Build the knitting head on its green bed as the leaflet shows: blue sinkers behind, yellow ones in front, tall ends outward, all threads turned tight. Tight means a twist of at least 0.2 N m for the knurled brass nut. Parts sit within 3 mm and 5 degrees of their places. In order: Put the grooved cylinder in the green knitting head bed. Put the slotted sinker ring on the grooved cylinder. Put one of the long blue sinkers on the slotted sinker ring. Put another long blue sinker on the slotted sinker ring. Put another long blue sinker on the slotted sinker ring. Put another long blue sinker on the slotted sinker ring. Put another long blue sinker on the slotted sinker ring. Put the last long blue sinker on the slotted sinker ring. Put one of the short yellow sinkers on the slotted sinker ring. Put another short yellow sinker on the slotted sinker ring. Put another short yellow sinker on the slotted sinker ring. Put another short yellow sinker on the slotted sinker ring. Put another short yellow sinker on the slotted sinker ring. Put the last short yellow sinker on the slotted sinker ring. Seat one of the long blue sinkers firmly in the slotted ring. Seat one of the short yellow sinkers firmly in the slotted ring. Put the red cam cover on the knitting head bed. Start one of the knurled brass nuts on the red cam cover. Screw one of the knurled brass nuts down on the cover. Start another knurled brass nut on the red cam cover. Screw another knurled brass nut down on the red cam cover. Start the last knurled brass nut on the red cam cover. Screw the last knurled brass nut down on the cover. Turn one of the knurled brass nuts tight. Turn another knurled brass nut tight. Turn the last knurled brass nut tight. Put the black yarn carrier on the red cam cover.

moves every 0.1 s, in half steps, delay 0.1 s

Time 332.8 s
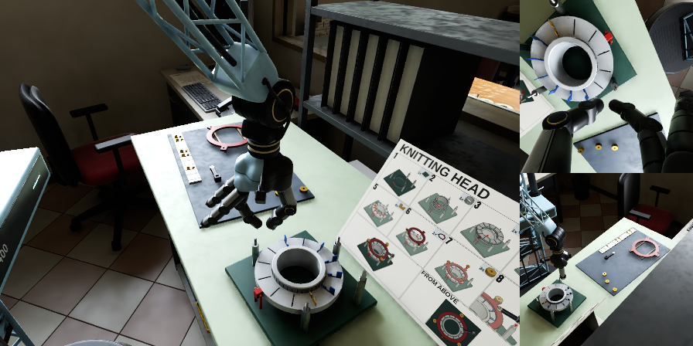C535 R502622383501600500401501516008t500483675i530621661m500514678r470625656e443469328

R427514610502536501500
R428514609502534501500
R430514608500532500500
R433514607500532500500i500505496
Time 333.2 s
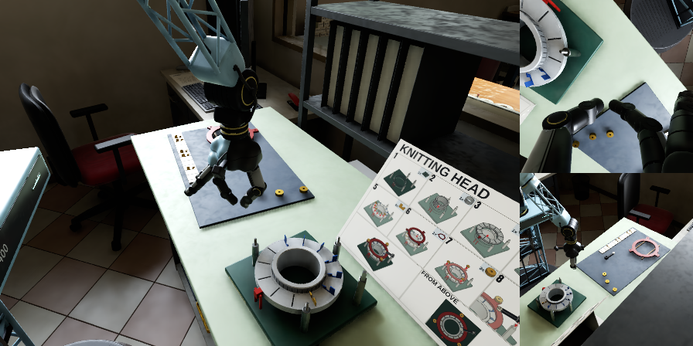C535 R487625406501600500409501541008t500483675i530621660m500514678r470625657e442466347

R432514604500532500500
R434514601502532501500
R433512603502532501500i500501499
R432512604500532500500
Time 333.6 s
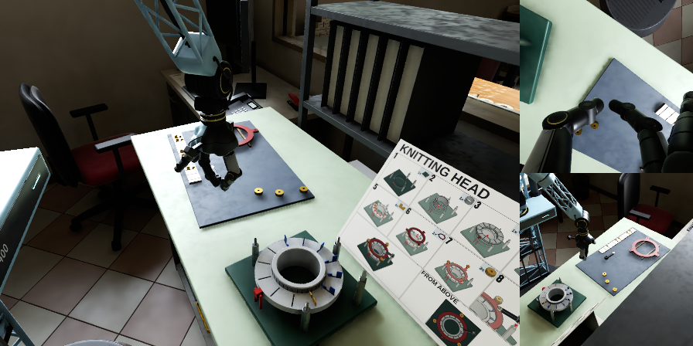C535 R473628428501600499421501561008t500483675i530625657m500514678r470625657e439466366

R432512604500532500500
R431514606500532500500
R431514606500532500500
R429514610500532500500
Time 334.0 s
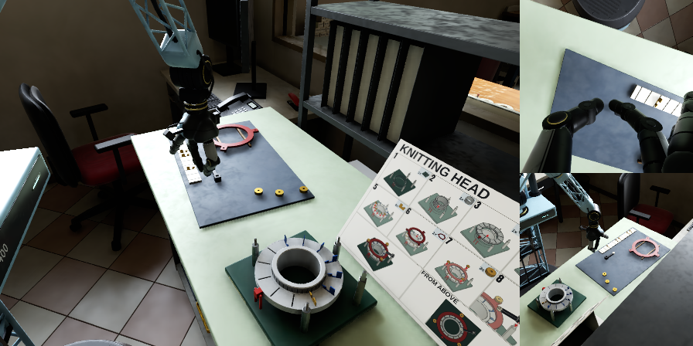C535 R459631449501600499437502578008t500483675i530625657m500514678r470625657e435469385

R428516611502532501500
R436524597502530501500
R449534577501524498500
R468540546501516498500
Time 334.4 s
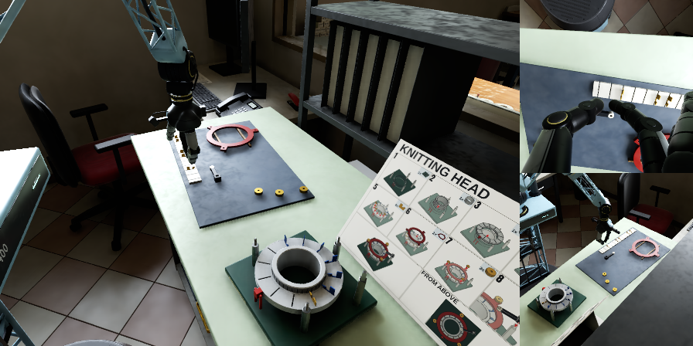C535 R445634471500600498457502590008t500483675i530625657m500514678r470625657e429474403

R487540520
R498526504
hold
hold
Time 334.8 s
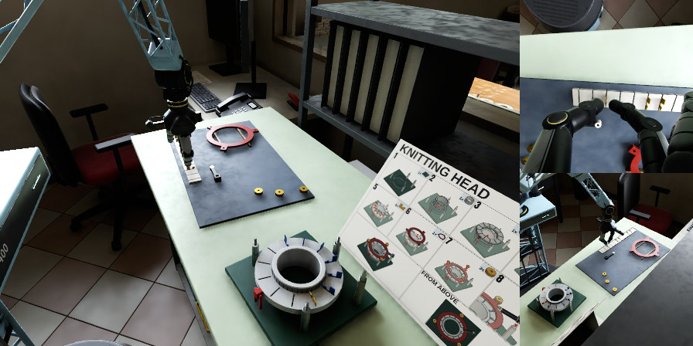C535 R441642478501600498463502593008t500483675i530625657m500514678r470625657e428479412

hold
hold
R501500498
hold
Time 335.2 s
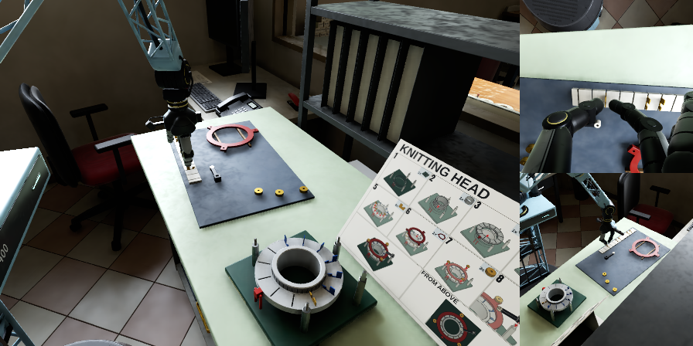C535 R441642478501600499463502593008t500483675i530625657m500514678r470625657e428479412

R502500496
hold
hold
hold
R500512500
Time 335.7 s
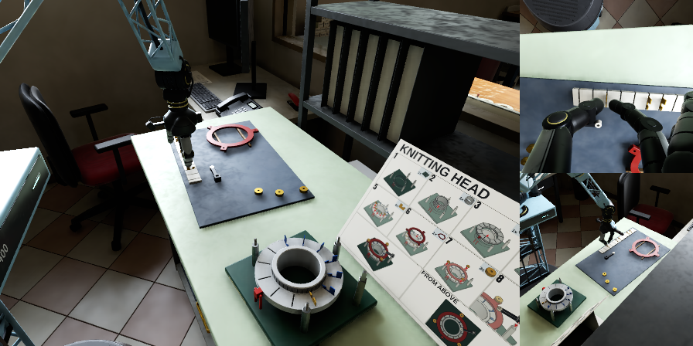C535 R441642477501600499463502593008t500483675i530625657m500514678r470625657e428479412

R500524500
R500530500
R499524502
R500514500
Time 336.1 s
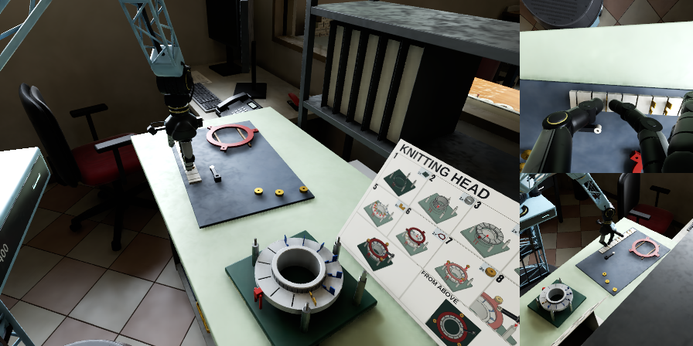C535 R441647477501600498463502593008t500483675i530625657m500514678r470625657e429481414

hold
R500500500
hold
hold
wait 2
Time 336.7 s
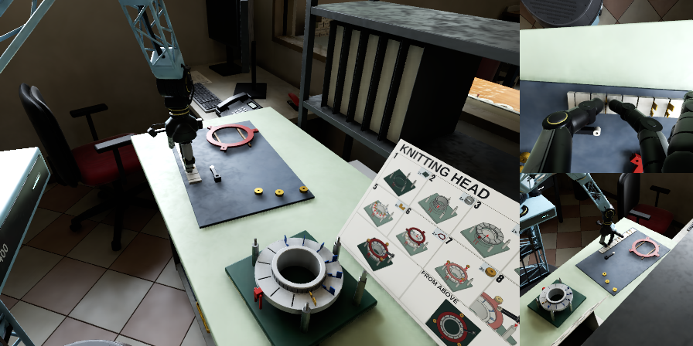C535 R441648478501600499463502593008t500483675i530625657m500514678r470625657e429482415

hold
R499500502
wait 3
Rt500502501m500497500
Rt500504501m500495500
hold
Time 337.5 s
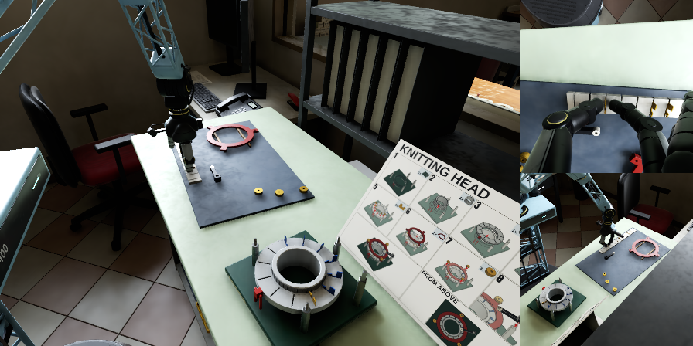C535 R441648478501600499463502593007t500484675i530625657m500514678r470625657e429482415

Rt500505500m500495500
R501488498t500501500m500499500
R501468498t500505498i500498502m500493497r500498501
R502448496t500509496i500494505m500486494r500495505e501472464
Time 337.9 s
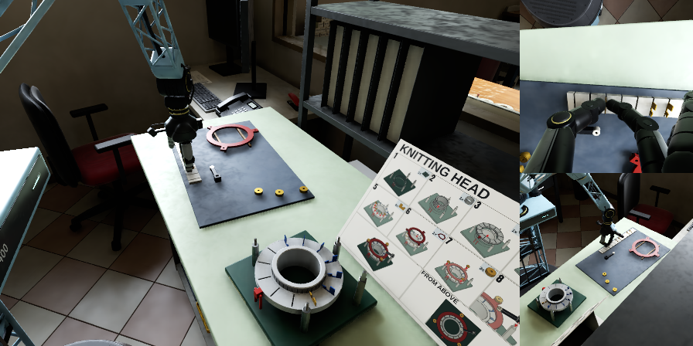C535 R441647478501600499463502593000t500487676i530625657m500510679r470625657e429482415

R504436493500498500500t500512494i500493506m500483491r500492506e499466456
R517438468499494502500t500511495i500492506m500484492r500492506e501462444
R536444433499486502500t500511495i500492506m500484492r500492506
R555458402499480502500i500492506r500492506
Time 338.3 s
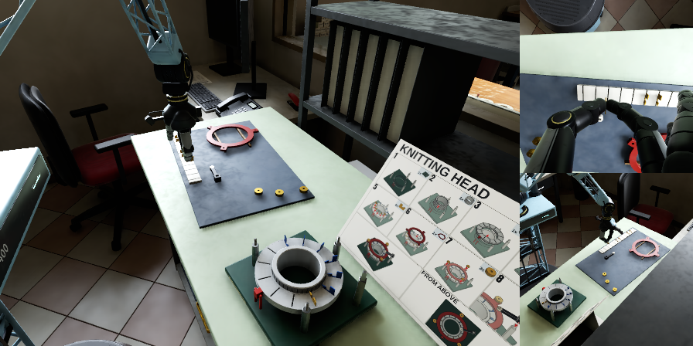C535 R443636476501600499461502592000t500489675i530618662m500508677r470617663e428475406

R566472386500478500500i500492505r500492505
R566480381499478502500i500492505r500492505
R567482380499476502500i500492505r500492505
R566482381499476502500i500492505r500492505
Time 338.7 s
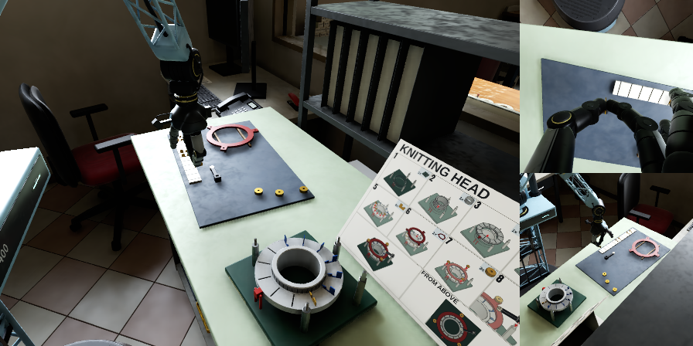C535 R455629454501600499448501585000t500489675i530608669m500508677r470608669e431468388

R567484384500478500500i500492505r500492505
R563484388500478500500i500494503r500493504e498480428
R564484387500478500500e490478438
R564484387500478500500e495484434
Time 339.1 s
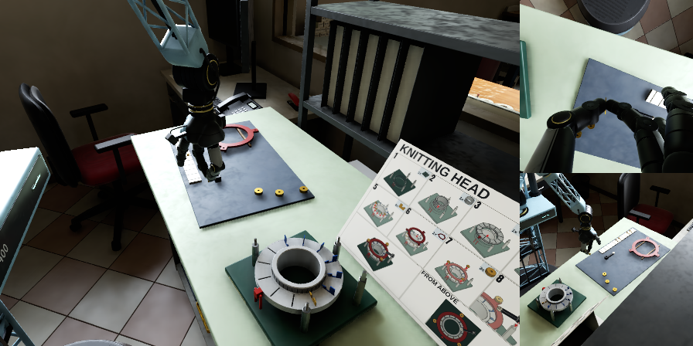C535 R468625430501600500434501575000t500489675i530600675m500508677r470599675e434463370

R564484387500478500500i500498501r500499500
R564484387497478501500
R563484388497478501500
R564484387498478499500i500498500r500498500
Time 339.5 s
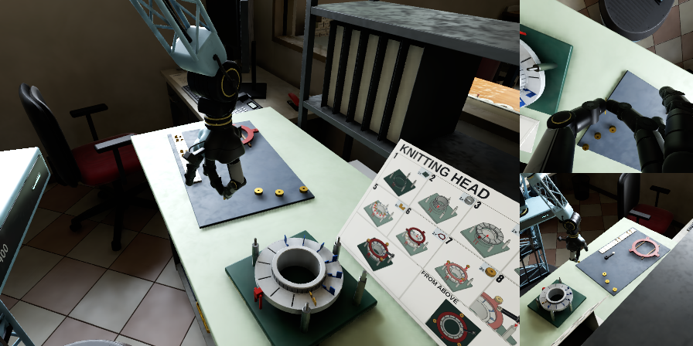C535 R481622407500600500423500564000t500489675i530597676m500508677r470596676e434461354

R565484383500478500500
R567482381500478500500
R567482384500476500500
R566484381500476500500
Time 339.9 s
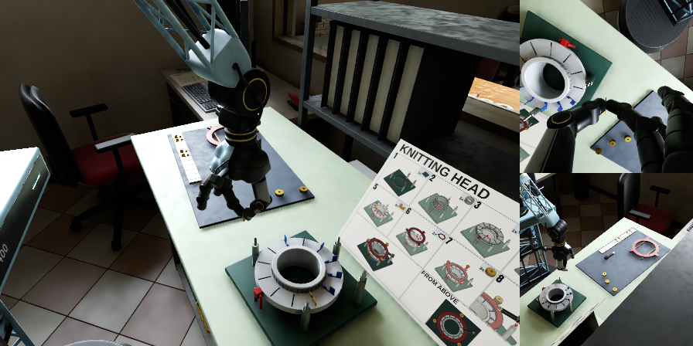C535 R494618383500600500414500550000t500489675i530595676m500508677r470594676e434461338

R566482381500476500500
R566486381498478499500
R564500387498478499500
R558522397498480499500
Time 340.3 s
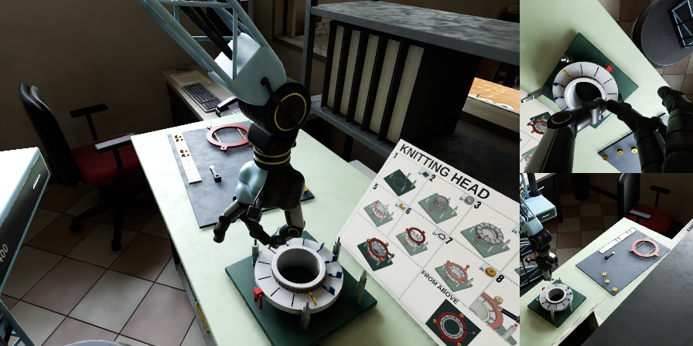C535 R508615359500600500406500535000t500489675i530595676m500508677r470594676e435464321

R542556427500486500500
R523576462500492500500
R507572490
R500550500
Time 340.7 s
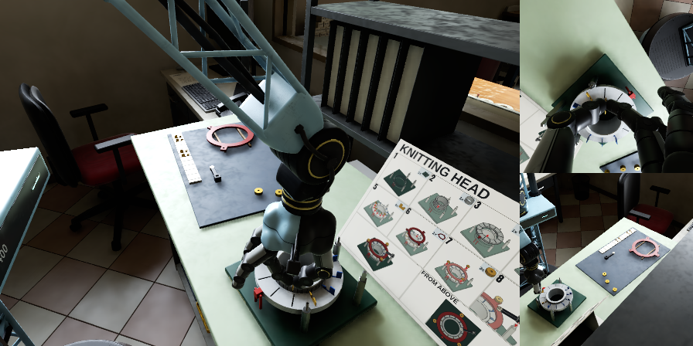C535 R516624343499600501403499524000t500489675i530595676m500508677r470594676e442473311

R498524504
hold
R499500502
hold
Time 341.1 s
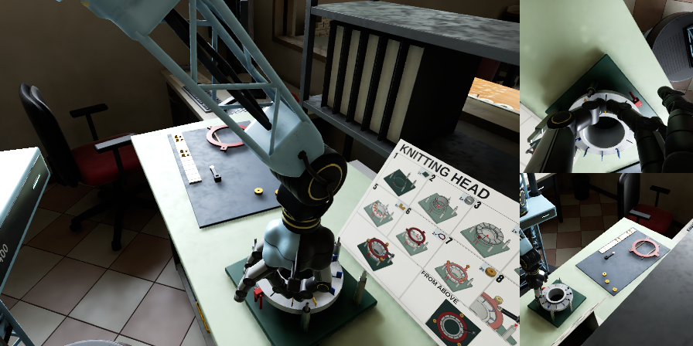C535 R517631343499600500403499524000t500489675i530595676m500508677r470594676e446476311

R500502500
R500506500
R500510500
R498510499
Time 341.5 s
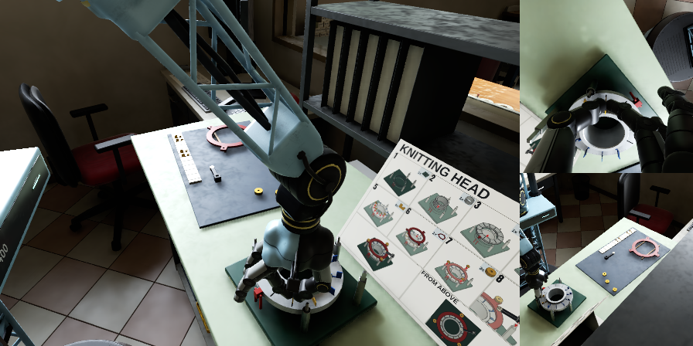C535 R517631343500600500403500524000t500489675i530595676m500508677r470594676e446476311

R500508500
R500506500
R500506500
R500506500
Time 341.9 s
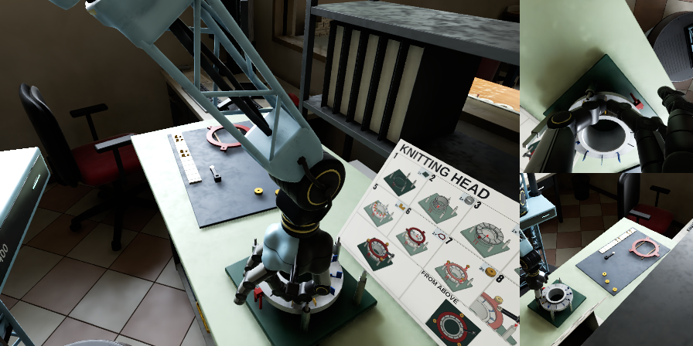C535 R517633343500600500403500524000t500489675i530595676m500508677r470594676e447477311

R500508500
R500510500
hold
hold
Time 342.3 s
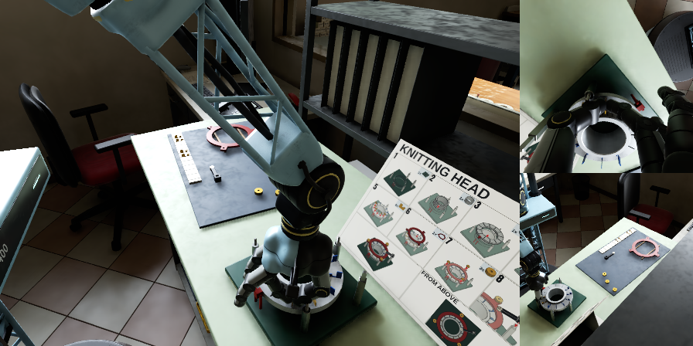C535 R517635343500600500403500524000t500489675i530595676m500508677r470594676e448478311

hold
Rt500510496i500500501m500486494
Rt500508497m500489495
Rt500506498m500491497
Rt500505498i500499500m500492497
Rt500505498i500501499m500493497r500502500
Rt500504498i500503498m500494497r500504499
Rt500503499m500496498
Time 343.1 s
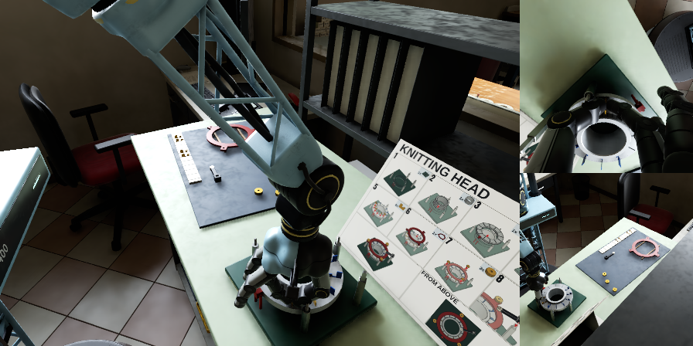C535 R516635343500600500403500524000t500488676i530596676m500509678r470597675e448478312

Rt500501500i500500501m500498500r500499500
Rt500499500i500498501m500500501r500497501
Rm500501500r500497501
Ri500498501
Rt500499500m500501499
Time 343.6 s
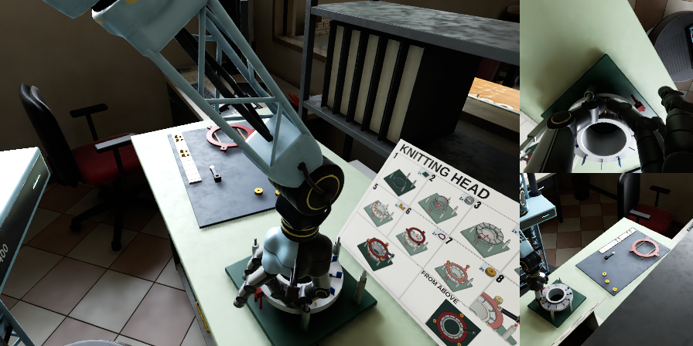C535 R516635343500600500403500524000t500487676i530595676m500510679r470595676e448478312

Rt500496500i500501499m500503500r500501499
Ri500501499m500504500
Ri500509495r500510495
Rt500499500i500517491r500516492
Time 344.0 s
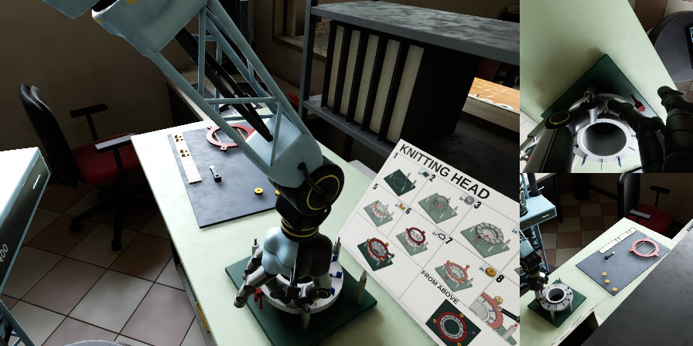C535 R516635343500600500403500524005t500484676i530595676m500512678r470595675e448478312

R500496500i500517490r500521487
R500478500i500516489r500519488
R499458502i500514489r500513490
R498440504i500511492r500508494
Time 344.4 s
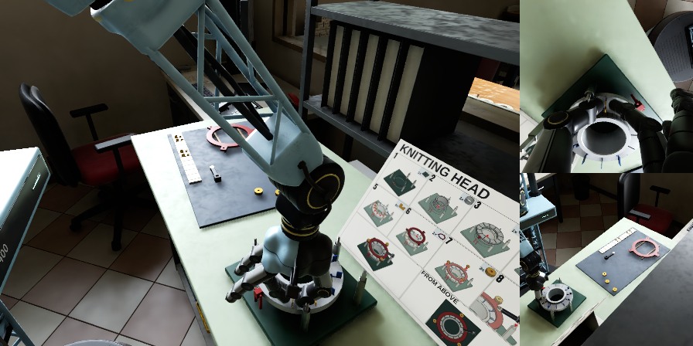C535 R517634343500600500403500524008t500483676i530613666m500514678r470615664e447477311

R493436512499504502500i500507495r500504496
R476438544499508502500i500503498r500503498
R457448579500514500500
R442474607500518500500
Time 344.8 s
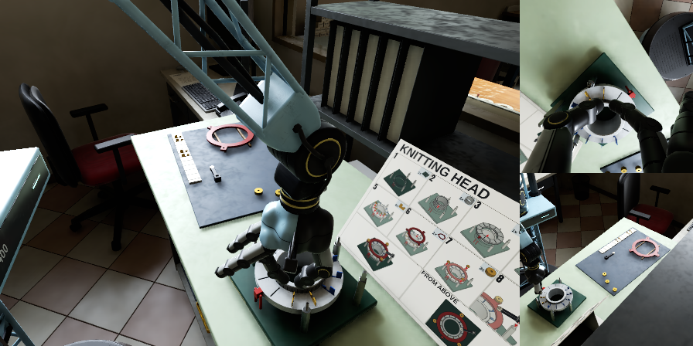C535 R515621347499600500404499527008t500483676i530624657m500514678r470624658e440470314

R436498618500520500500
R435514620500520500500
R435516620500520500500
R434514621500520500500
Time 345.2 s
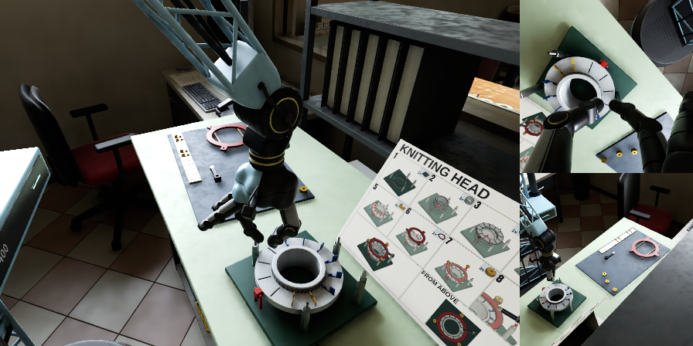C535 R503619369500600500408500540008t500483676i530624657m500514678r470625657e437464329

R434514621502522501500
R433514620502522501500
R434514621500520500500
R436514618500520500500
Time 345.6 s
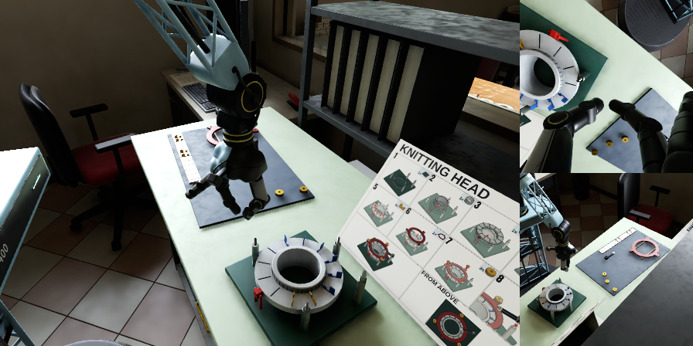C535 R489622394500600500416500554008t500483676i530624657m500514678r470625657e436462346

R439514617500520500500
R438512614502520501500
R437512616502518501500
R437514616500518500500
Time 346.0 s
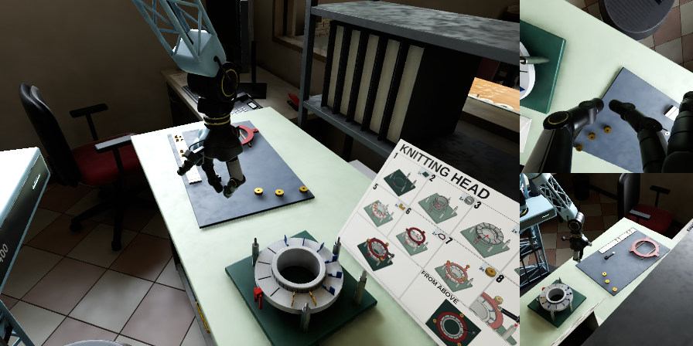C535 R476625418500600499424501565008t500483676i530624657m500514678r470625657e435463363

R434514617500520500500
R433514620501520498500
R435514620501520498500
R433514620502520501500
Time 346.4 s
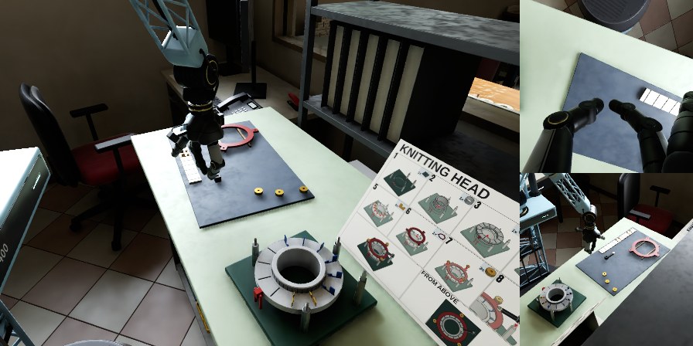C535 R463628443501600499434501576008t500483676i530624657m500514678r470625657e432466381

R435514620502520501500
R434512621501520498500
R434514621501520498500
R434514621500520500500
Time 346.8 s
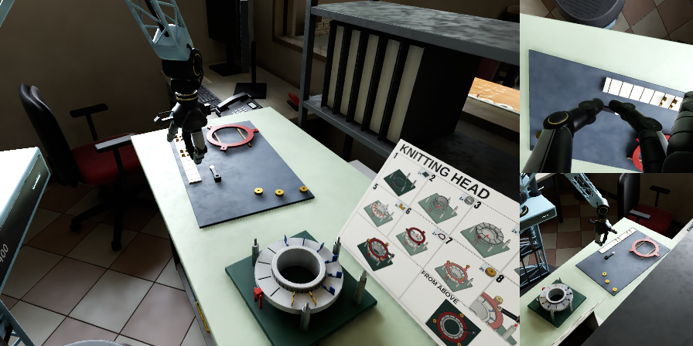C535 R450631467500600498446502584008t500483676i530624657m500514678r470625657e428471400

R436514618502520501500
R443522606503518499500
R451532587501516498500
R469540554500510500500
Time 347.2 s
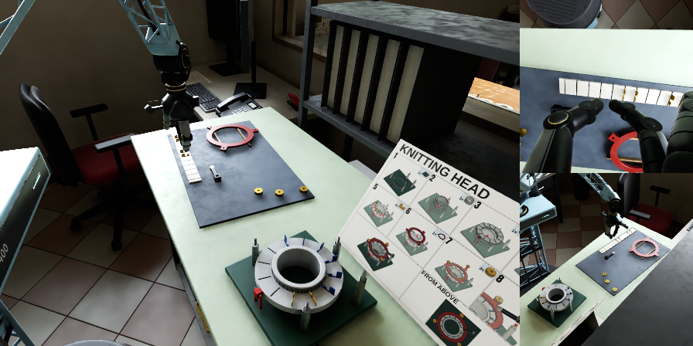C535 R437634491500600498459502591008t500483676i530624657m500514678r470625657e422479417

R487542525
R500528504
R500510500503500499500
hold
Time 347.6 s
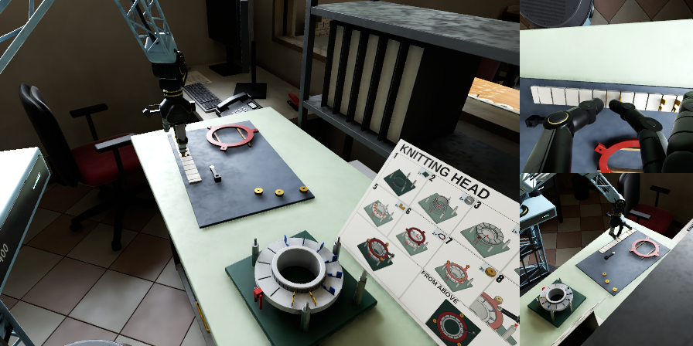C535 R433642499500600498463502593008t500483676i530624657m500514678r470625657e420485425

hold
R503500499
hold
hold
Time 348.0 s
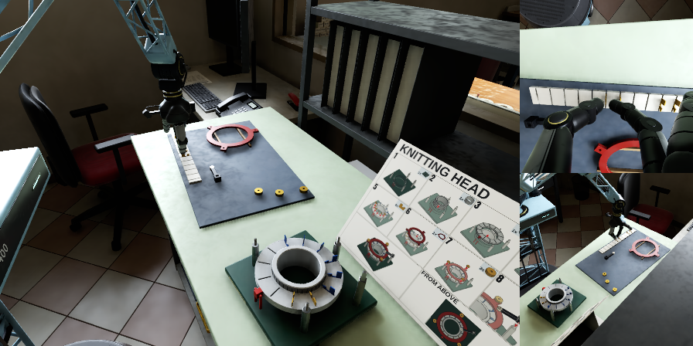C535 R433642499501600498463502593008t500483676i530624657m500514678r470625657e420485425

R503500499
hold
hold
hold
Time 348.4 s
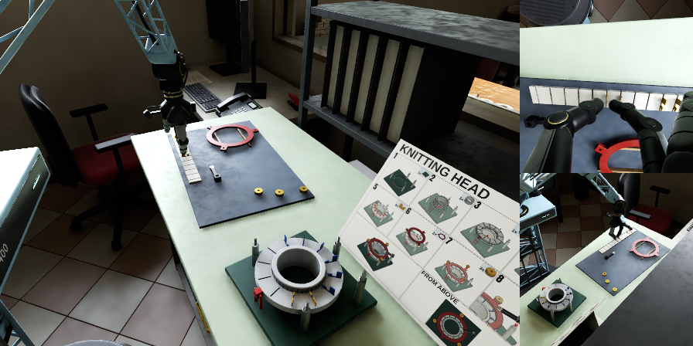C535 R433642499501600498463502593008t500483676i530624657m500514678r470625657e420485425

R498510499
R498522499
R498528499
R500524500
hold
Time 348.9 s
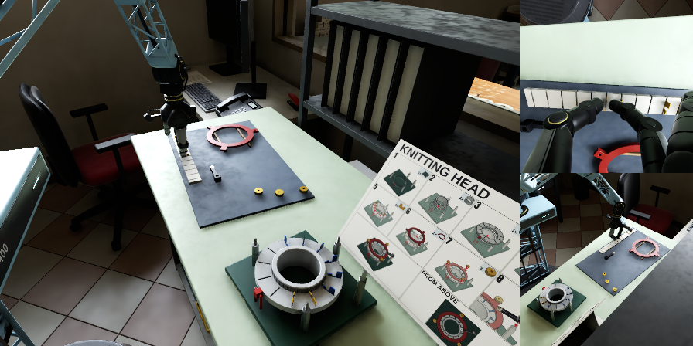C535 R433646499500600498463502593008t500483676i530624657m500514678r470625657e421487427

hold
R500500500
hold
hold
hold
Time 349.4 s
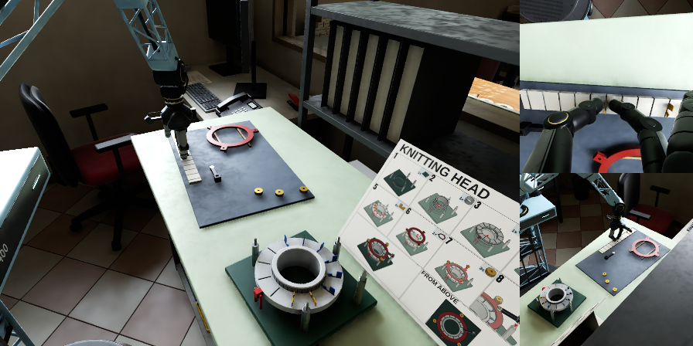C535 R433648499501600498463502593007t500483676i530624657m500514678r470625657e421488428

R498500499m500501500
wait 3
Rt500504500m500497500
Rt500505500m500496500
Rt500505500m500496500
Rt500506500m500495500
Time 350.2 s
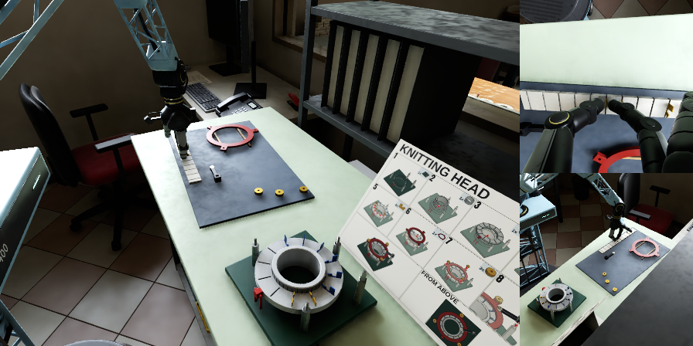C535 R433648499501600498463502593003t500486676i530624657m500512678r470625657e421488428

R500488500t500501500m500499500
R500468500t500505498i500499501m500493497r500498501
R501448498t500508495i500495504m500486493r500494505
R500436496t500511494i500491508m500483491r500493506
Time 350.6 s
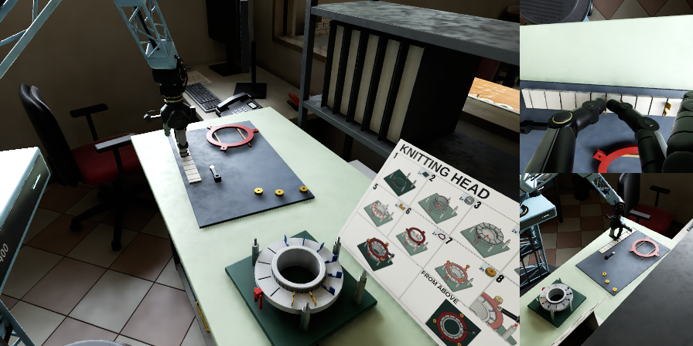C535 R433645499501600498463502593000t500488676i530624657m500510678r470624658e421487426

R510430478500498500500m500484492r500492506
R525424450500496500500i500492506m500484493r500492506
R543434416500494500500t500510496i500492506r500492506
R554458393499492502500i500492506r500492505
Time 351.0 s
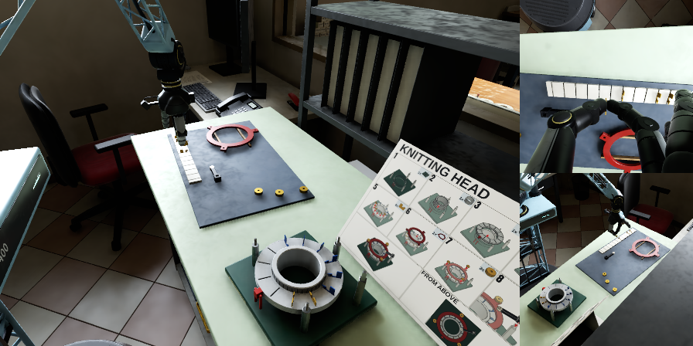C535 R435631494501600499462502592000t500490675i530615665m500509677r470615665e419477417

R559484382499490502500i500492505r500492505
R561494378499490502500i500496502r500492505
R559492378499490502500r500492505
R559492378499490502500i500496502r500492505
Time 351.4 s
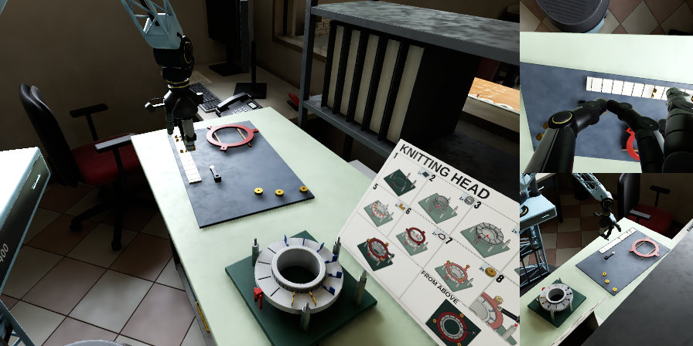C535 R448625468501600500455501589000t500489675i530606671m500509677r470605671e424466396

R561492378500492500500i500494503r500494503
R561492378498492499500
R560492380498490499500i500495503
R560492380499490502500i500495502r500498501
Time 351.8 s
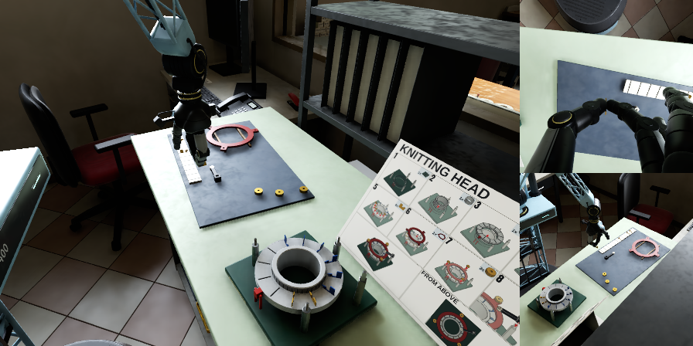C535 R458624447501600500450500587000t500490675i530601673m500509677r470598675e427463383

R561492378499490502500
R560492376500492500500
R559492379498492499500i500498501r500498500
R558492379498490499500
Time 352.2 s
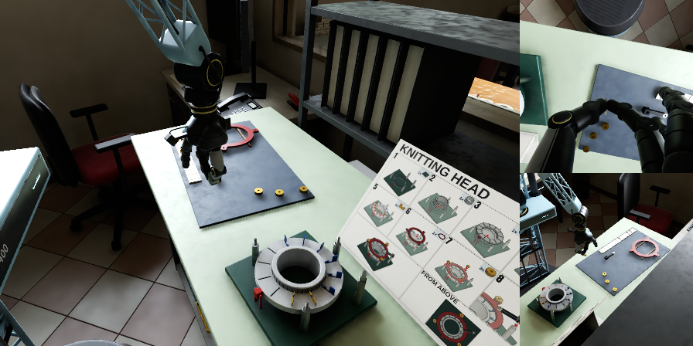C535 R471622422500600500444500583000t500490675i530596676m500509677r470596676e429459367

R560492380498490499500
R561492378500490500500
R561492378500492500500
R561492378500492500500
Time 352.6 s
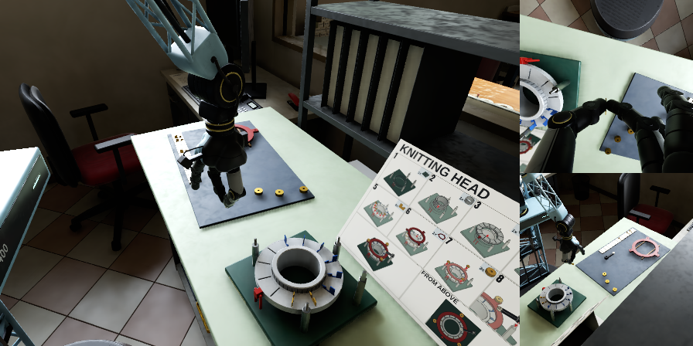C535 R483620397500600500438500578000t500490675i530595676m500509677r470594676e430458352

R560492380498490499500
R560492380497490501500
R560496380497490501500
R560500380500492500500
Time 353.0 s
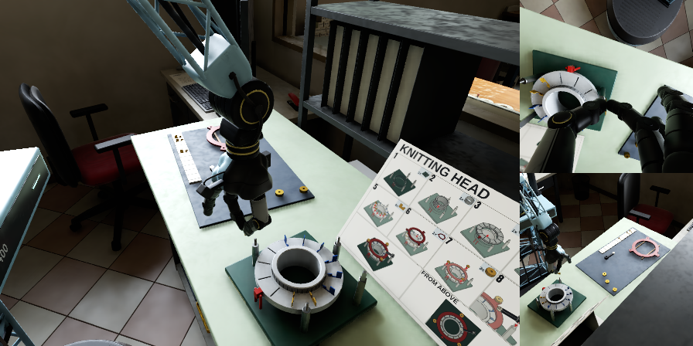C535 R495619372500600500433500574000t500490675i530595676m500509677r470594676e432459337

R552518396500492500500
R537546422498494499500
R525562454498496499500
R510556481
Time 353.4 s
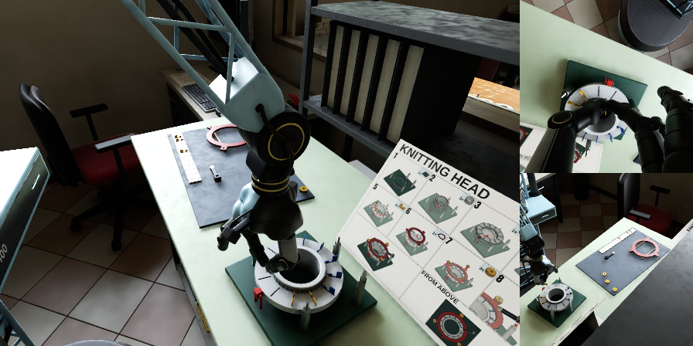C535 R506623351499600501429499570000t500490675i530595676m500509677r470594676e437465324

R503536495
R497516501
hold
hold
